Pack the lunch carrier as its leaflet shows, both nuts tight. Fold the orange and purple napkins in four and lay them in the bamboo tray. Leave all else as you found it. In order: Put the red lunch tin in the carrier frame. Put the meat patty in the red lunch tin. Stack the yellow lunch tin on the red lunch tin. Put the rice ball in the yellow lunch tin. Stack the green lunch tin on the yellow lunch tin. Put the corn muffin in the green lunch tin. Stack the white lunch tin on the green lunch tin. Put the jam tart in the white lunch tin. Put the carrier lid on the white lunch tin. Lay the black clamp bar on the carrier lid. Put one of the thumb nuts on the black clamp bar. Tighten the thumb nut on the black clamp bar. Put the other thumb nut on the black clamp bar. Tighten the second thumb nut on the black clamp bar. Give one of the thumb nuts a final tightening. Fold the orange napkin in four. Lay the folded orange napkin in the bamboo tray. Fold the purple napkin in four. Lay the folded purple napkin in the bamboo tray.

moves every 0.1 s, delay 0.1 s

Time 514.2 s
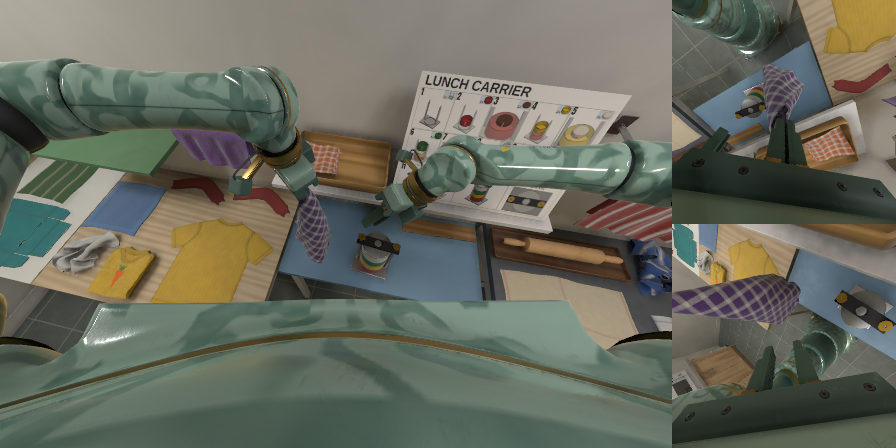C561 R520617314444583493574553542026e615551292 L483597323509599512439496579002e406539306

R503506496505486504500 L500497497498489503500
R503507496506486505500 L500496497498489503500
R503508498508488506500 L500496497498489503500
R502508499510490508500 L500496497499489503500
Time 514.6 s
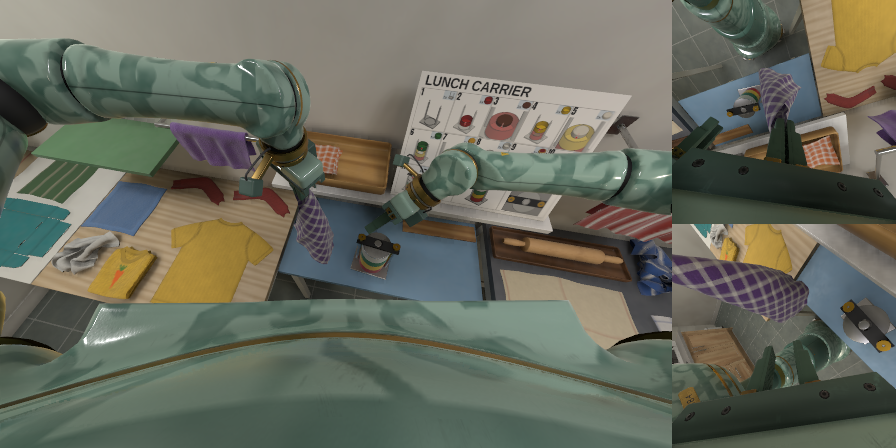C561 R522621313440579488556553564026e616553290 L483596321502600510425495566002e410534308

R501509499511493509500 L500497496498489504500
R500509500512494510500 L500497496498489504500
R499509501512494510500 L500496496498488503500
R499510501511494510500 L499497497499488502500
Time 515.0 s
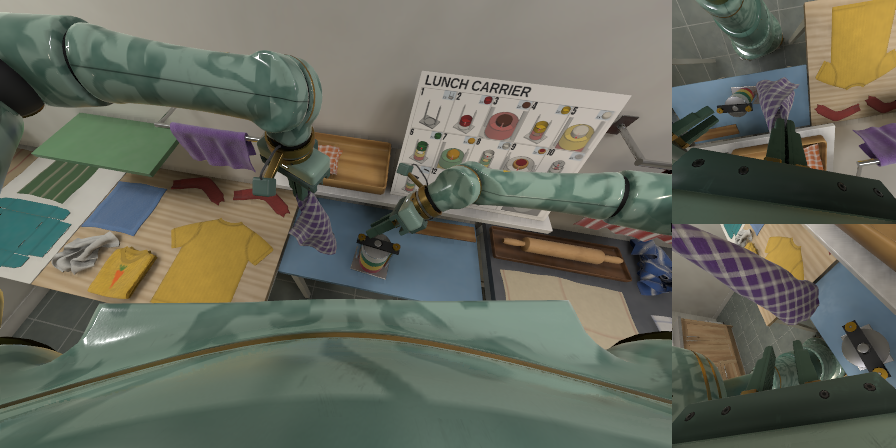C561 R522624313431572492542549576026e619557286 L483595320495600507416492554002e414529310

R499509501511494510500 L499497497500489502500
R499509501512494510500 L500498497500489502500
R499509501512494511500 L501498497500488502500
R499509501512495511500 L500497497500488502500
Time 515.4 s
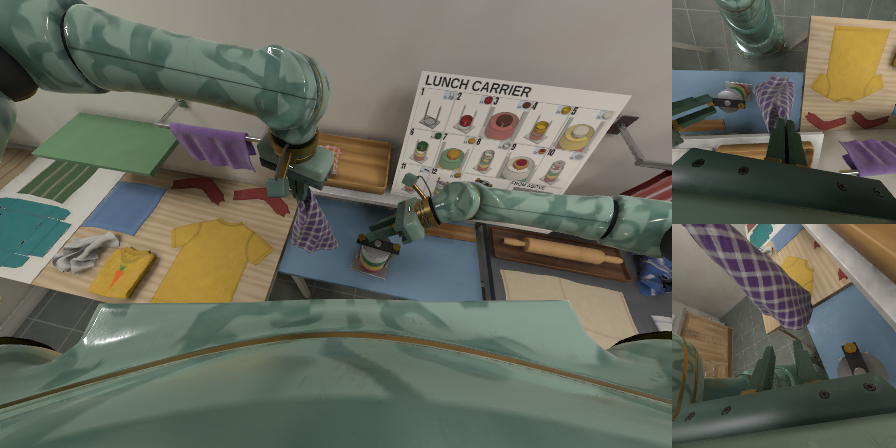C561 R521629313420560497526539589026e620564280 L483593319491599505407489536002e416525310

R499509500512495510500 L500497497500489502500e506496501
R499509500512494510500 L500498497500489502500
R499509500513494510500 L499498496500488502500
R499509500512494510500 L499498497500488502500
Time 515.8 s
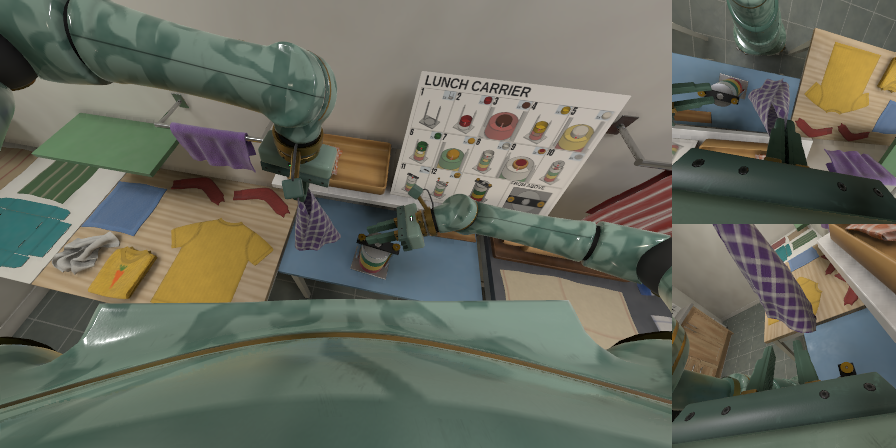C561 R521633314412547500513525596026e619573274 L483593318487599503403487519002e419522311

R500509500512494510500 L500498497500489502500
R500509500512494510500 L501498497500489502500
R500509499512494509500 L500498497500489502500
R499507499510495508500 L499498497501491501500
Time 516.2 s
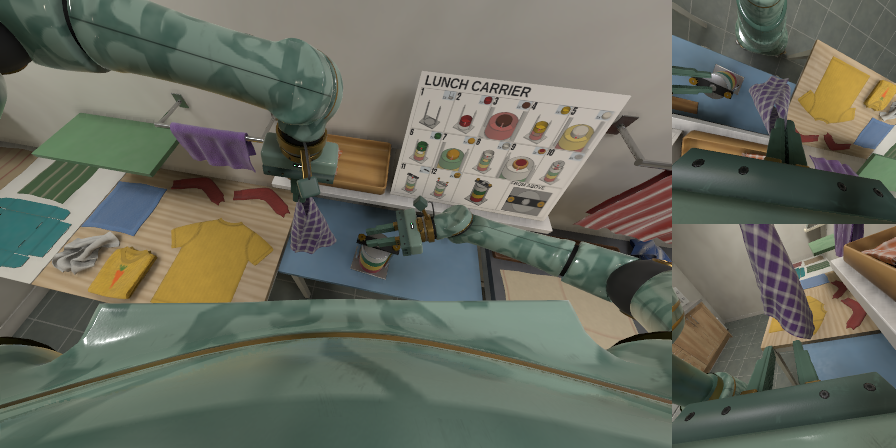C561 R521637314406533498501509600026e615582268 L483592316484599500401484502002e422518311

R499504500507497506500 L500498498501493501500
R499502500 L500499498
hold
hold
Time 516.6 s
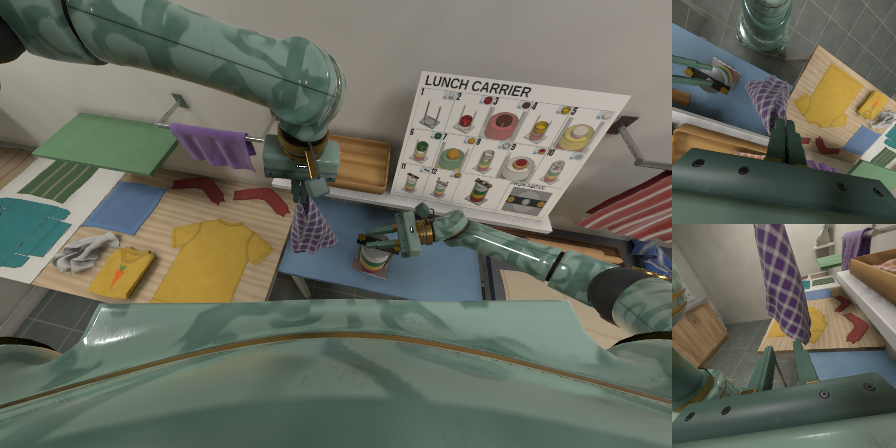C561 R521639314404526497497500600026e612587267 L483591316482598500402482493002e423516310

hold
hold
hold
hold
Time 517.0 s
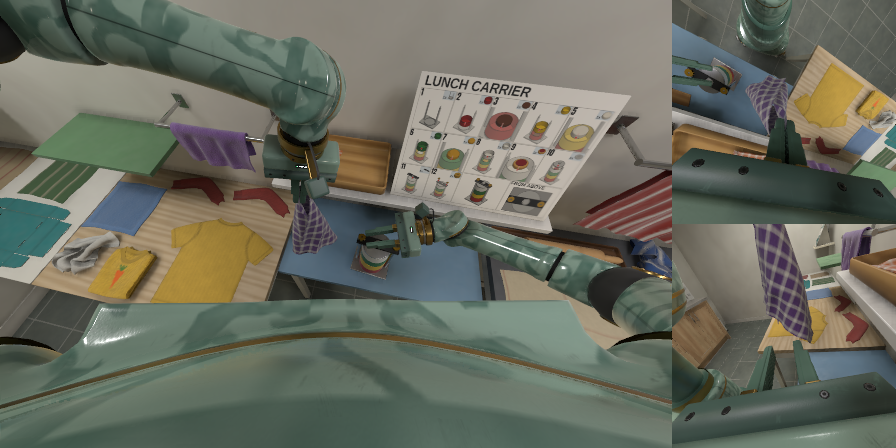C561 R521639314404526497497500600026e612587267 L483591316482598500402482494002e423516310

hold
hold
hold
hold
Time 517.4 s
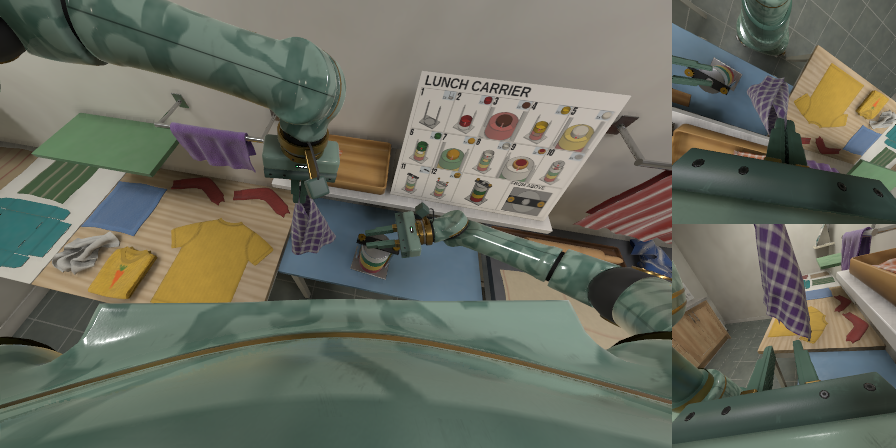C561 R521639314404526497497500600026e612587267 L483591316482598500402482494002e423516310

hold
hold
hold
hold
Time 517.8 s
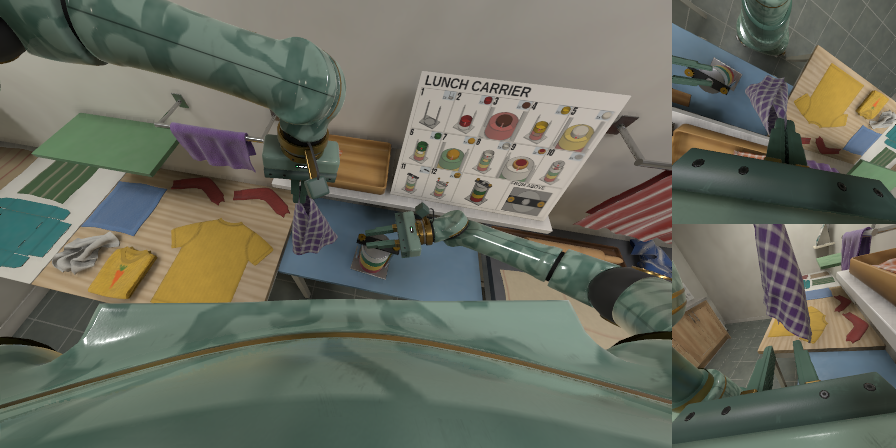C561 R521639314404526497497500600026e612587267 L483591316482598500402482494002e423516310

hold
hold
hold
hold
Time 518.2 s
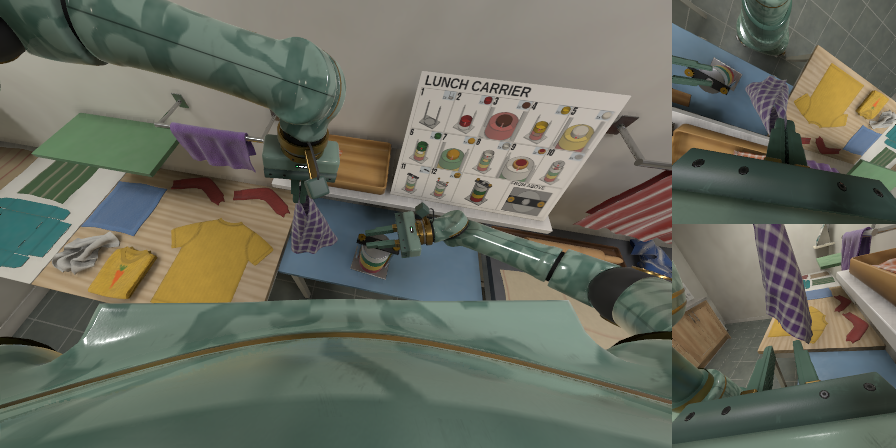C561 R521639314404526497497500600026e612587267 L483591316482598500402482494002e423516310

hold
hold
hold
L499500499498497498500
L499500499495494496500
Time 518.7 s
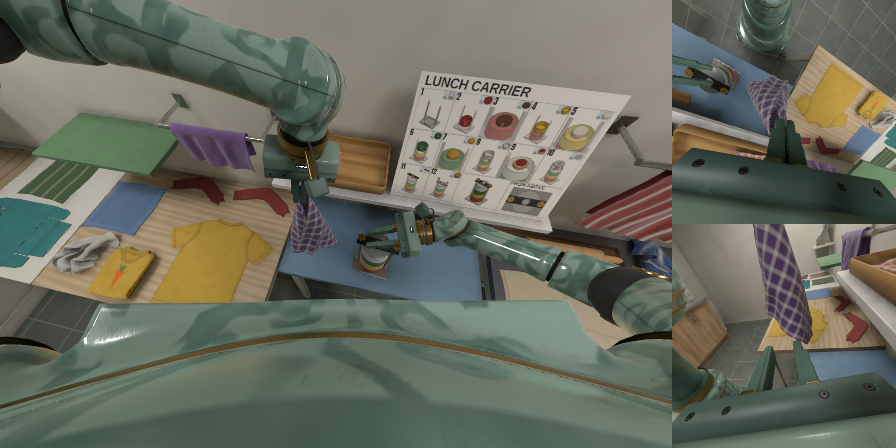C561 R521639314404526497497500600026e612587267 L483591316482598500402482494002e423516310

L499500498493492495500
L499500497491490494500
L500501497490489493500
L500501497490489493500
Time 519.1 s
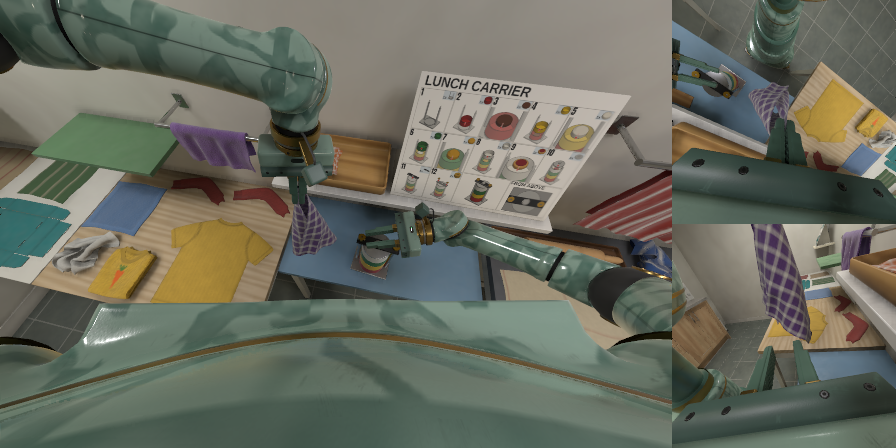C561 R521639314404526497497500600026e612587267 L482592315490599488402489483002e418519310

L499500497491489493500
L499500497491488493500
L500500497491488492500
R500500499 L500500497491489492500
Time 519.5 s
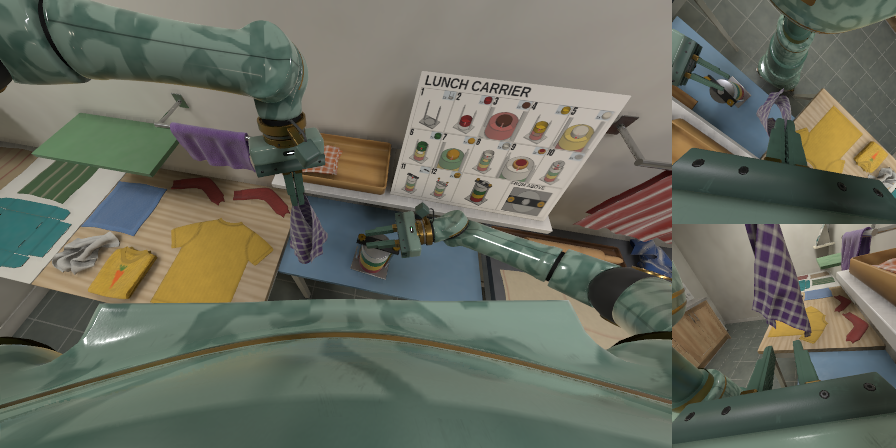C561 R521639314404526497497500600026e612587267 L482592314505596473406496467002e412523308

L500499498490489493500
L500499498490489493500
L500499498490489493500
L500499498490489493500
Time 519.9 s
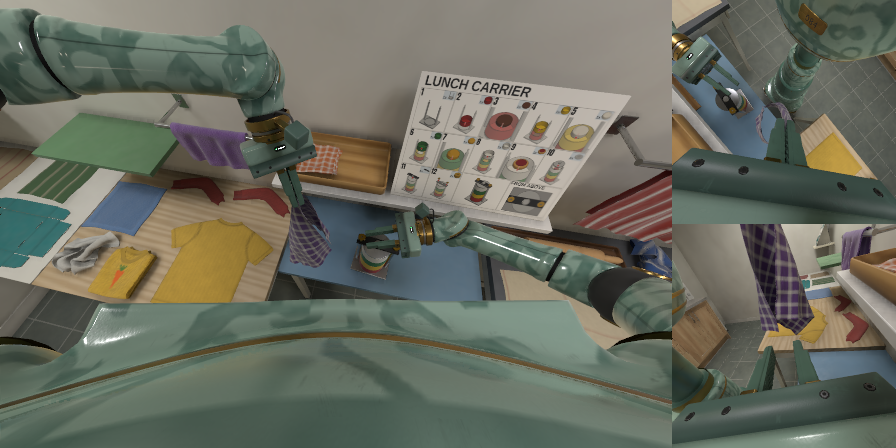C561 R521639314404526497497500600026e612587267 L482592313521590462412500452002e405528306

L500499498491489493500
L500499498491489493500
L500499498490489493500
L500499499491489493500
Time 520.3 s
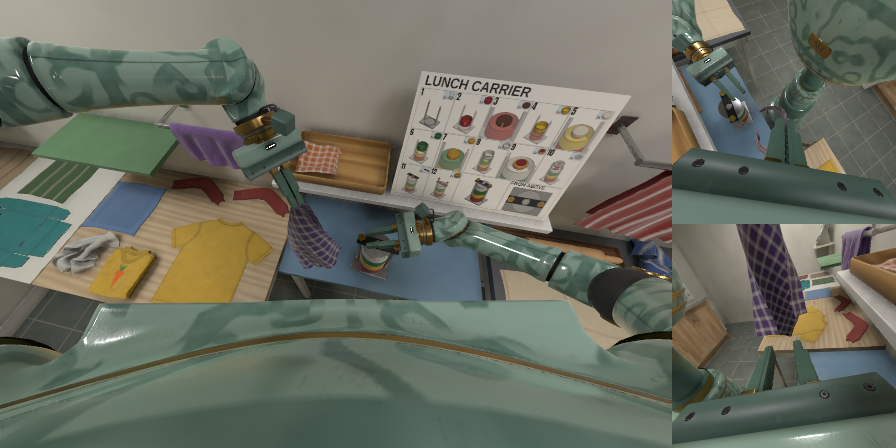C561 R521639314404526497497500600026e612587267 L482592312538581454422501438002e399533303

L500499500493491494500
L500499499495494496500
L500499499497497498500
hold
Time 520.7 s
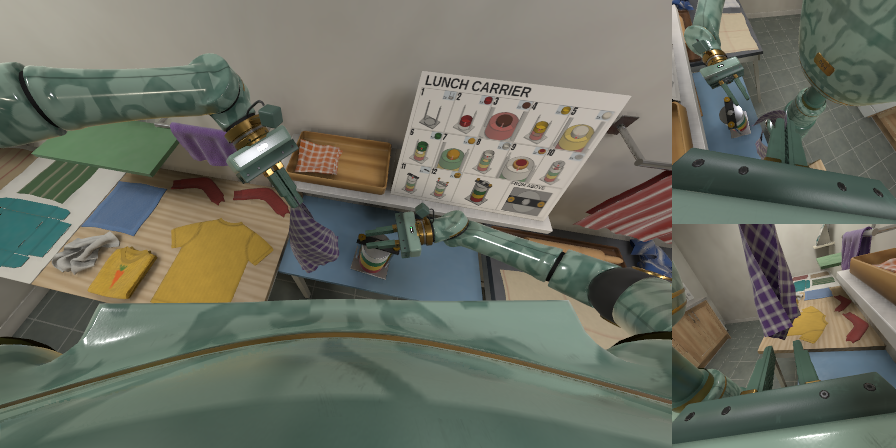C561 R521639314404526497497500600026e612587267 L482591312551571452431500428002e395538300

hold
hold
hold
hold
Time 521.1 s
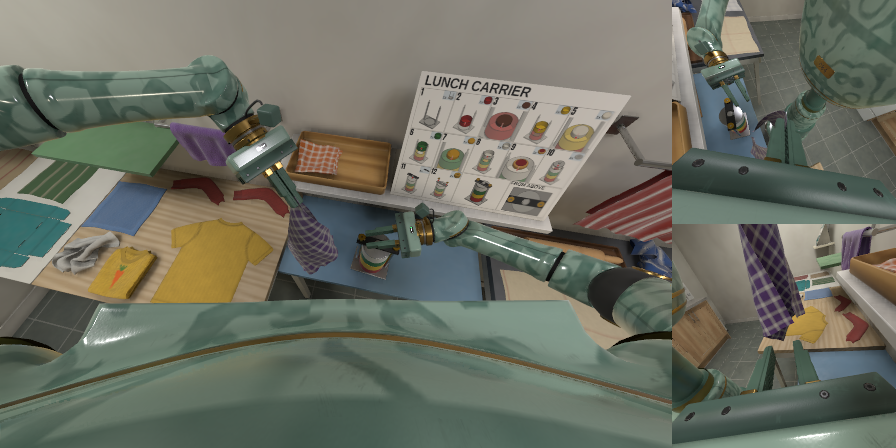C561 R521639314404526497497500600026e612587267 L482591312552570451431500427002e394538300

hold
hold
hold
hold
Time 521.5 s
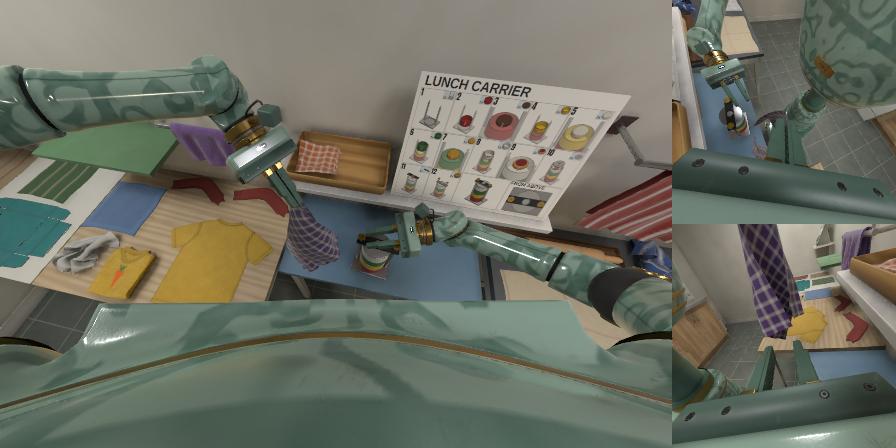C561 R521639314404526497497500600026e612587267 L482591312551571451431500427002e394538300

hold
hold
hold
hold
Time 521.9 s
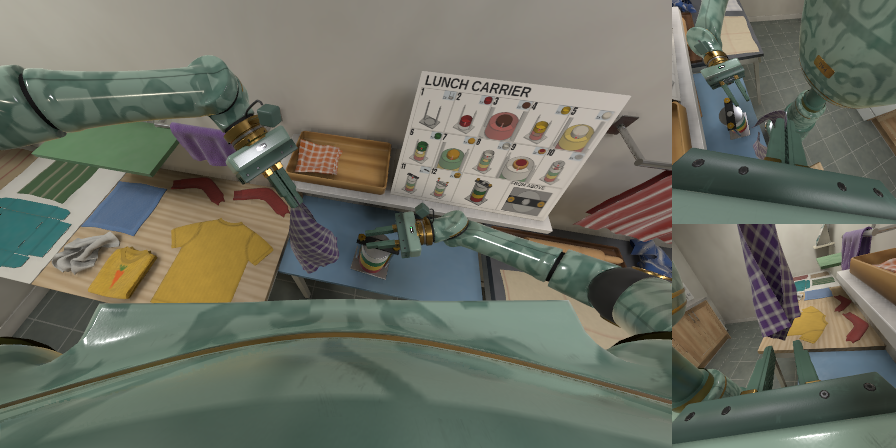C561 R521639314404526497497500600026e612587267 L482591312551571451431500427002e394538300

hold
hold
hold
hold
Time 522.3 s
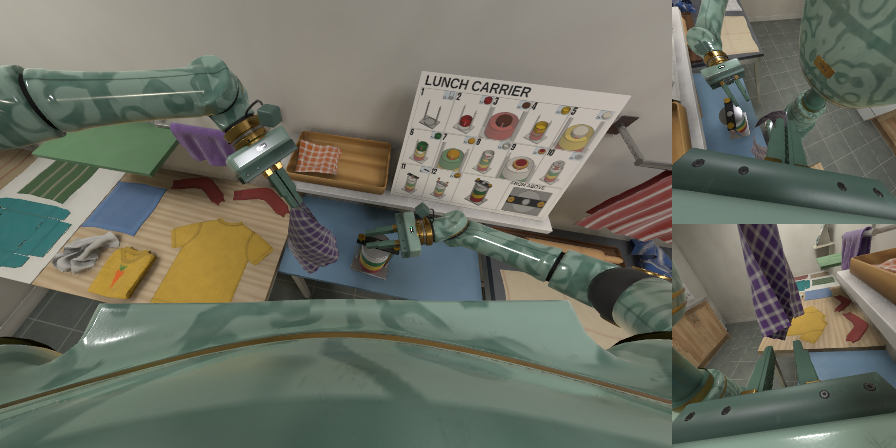C561 R521639314404526497497500600026e612587267 L482591312551571451431500427002e394538300

hold
hold
hold
hold
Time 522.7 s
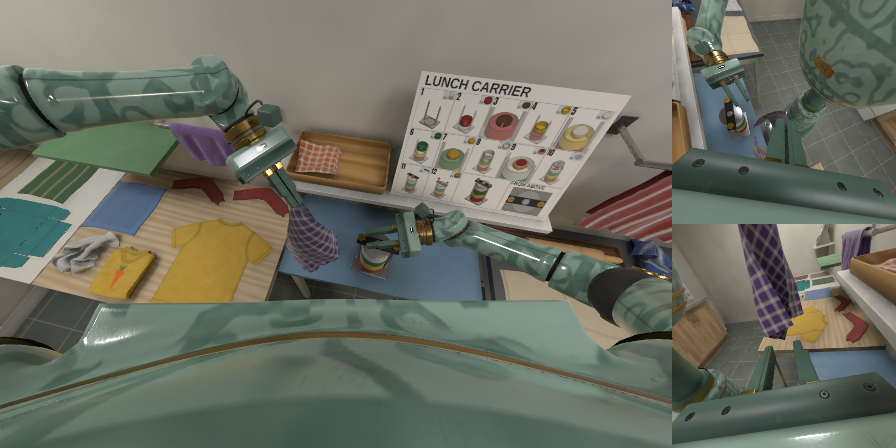C561 R521639314404526497497500600026e612587267 L482591312551571451431500427002e394538300

hold
hold
hold
hold
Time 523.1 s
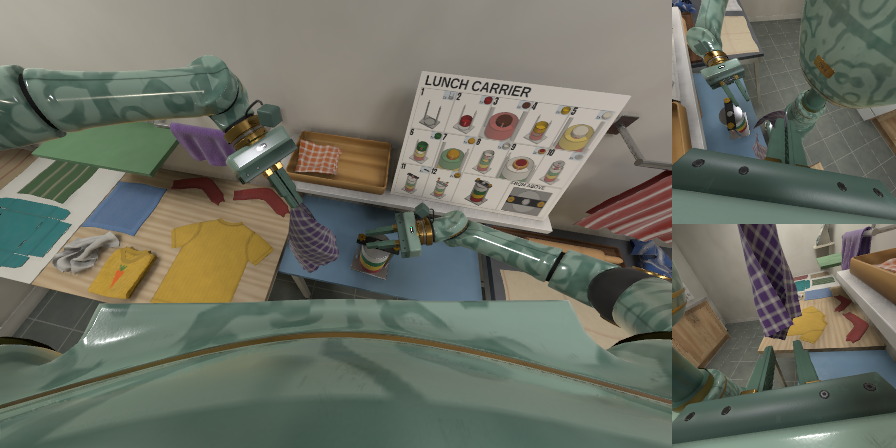C561 R521639314404526497497500600026e612587267 L482591312551571451431500427002e394538300

hold
hold
hold
hold
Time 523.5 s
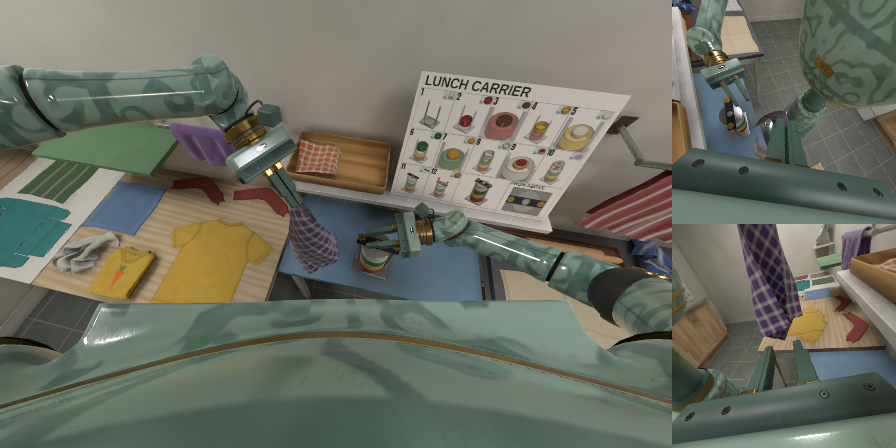C561 R521639314404526497497500600026e612587267 L482591312551571451431500427002e394538300

hold
hold
hold
hold
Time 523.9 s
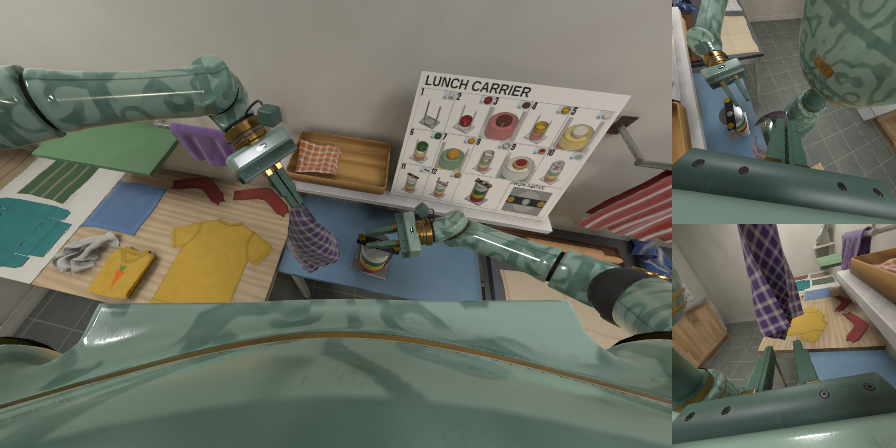C561 R521639314404526497497500600026e612587267 L482591312551571451431500427002e394538300

hold
hold
hold
hold
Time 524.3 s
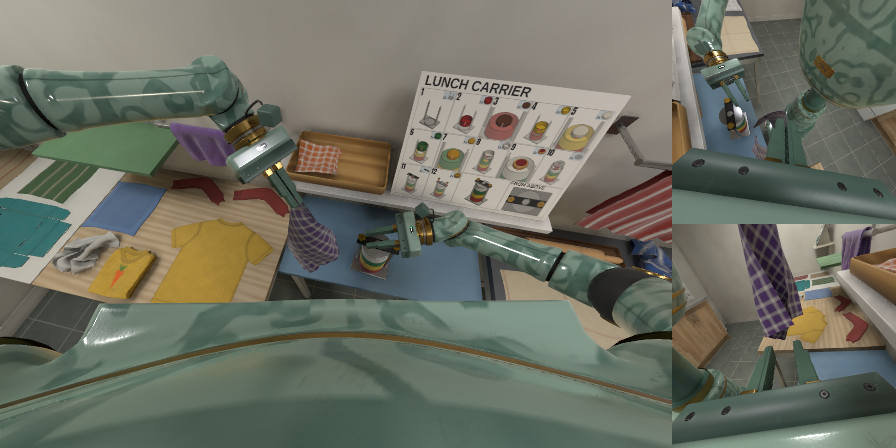C561 R521639314404526497497500600026e612587267 L482591312551571451431500427002e394538300

hold
R499499500
R497496501
R493492502
R489489504
